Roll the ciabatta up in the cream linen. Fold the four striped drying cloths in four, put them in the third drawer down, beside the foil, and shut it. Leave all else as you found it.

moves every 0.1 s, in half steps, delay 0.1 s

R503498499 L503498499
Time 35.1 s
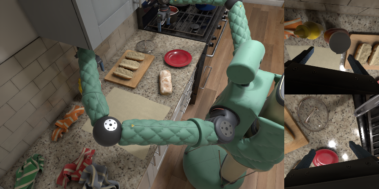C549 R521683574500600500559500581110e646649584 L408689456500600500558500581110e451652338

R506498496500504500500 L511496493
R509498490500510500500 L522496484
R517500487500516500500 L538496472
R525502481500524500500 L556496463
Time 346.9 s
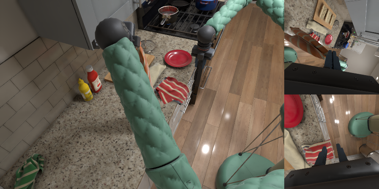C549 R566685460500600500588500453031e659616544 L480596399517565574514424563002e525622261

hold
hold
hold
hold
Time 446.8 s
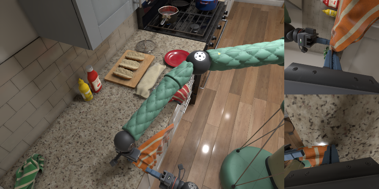C549 R463726337500600500412500547003e554642423 L482725325412500548500600500003e603684205

hold
hold
hold
hold
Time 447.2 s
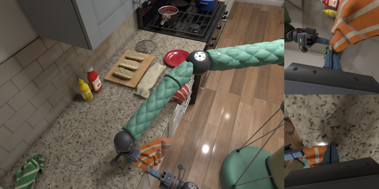C549 R463726337500600500412500547003e554642423 L482725325412500548500600500003e603684205

hold
hold
hold
hold
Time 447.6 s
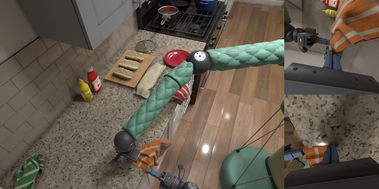C549 R463726337500600500412500547003e554642423 L482725325412500548500600500003e603684205

hold
hold
hold
hold
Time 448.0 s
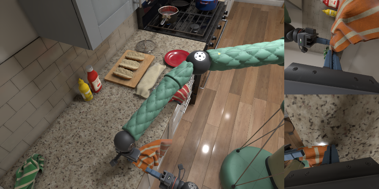C549 R463726337500600500412500547003e554642423 L482725325412500548500600500003e603684205

hold
hold
hold
hold
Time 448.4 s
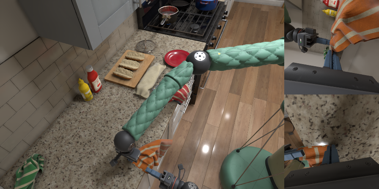C549 R463726337500600500412500547003e554642423 L482725325412500548500600500003e603684205

hold
hold
hold
hold
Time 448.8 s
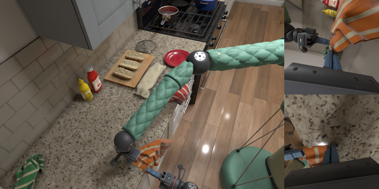C549 R463726337500600500412500547003e554642423 L482725325412500548500600500003e603684205

hold
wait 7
R503494503499500502500 L501490503495500503500
R501488504 L499484504487500506500
R498476506497500501500 L498474506480500510500
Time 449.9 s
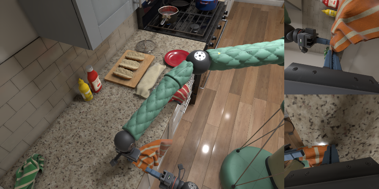C549 R462725338500600500412500547003e554642424 L481724326412500548496600494003e603683204

R498466506497500501500 L498466508475500513500e479474506
R499460508497500503500 L499462510472500514500e477472507
R501456511495500503500 L498456512470500516500e477472507
R500454515495500503500 L500456513470500516500e479472506
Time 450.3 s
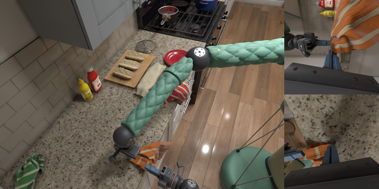C549 R461717340498600497412500547003e553638428 L480716327412500548486595473003e599676204

R500454515 L500454513472500516500e479470506
R504452514497500501500 L502450513470500516500
R504452514495500503500 L504452514470500516500
R506446514e501486503 L506448514469500517500
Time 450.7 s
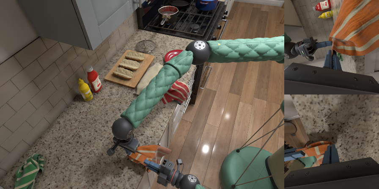C549 R461708342497600494412500547003e554633434 L480707330412500548476586455003e596667204

R508446515497500503500e500484500 L506446514471500518500
R510444516495500503500e499490504 L508444515474500515500
R510442516493500502500e501488509 L510444516475500513500
R511438518493500502500 L509436518475500511500
